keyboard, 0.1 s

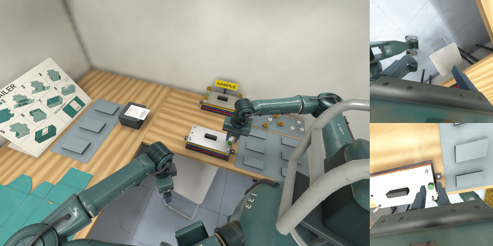R 235 708 485, 0 100 0, 95 0 -30, 27. L -60 656 250, 0 100 0, -30 0 95, 110. Base. Camera 1654, 2 77 63, 100 -2 0

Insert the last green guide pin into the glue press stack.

R> d11 r4 w16
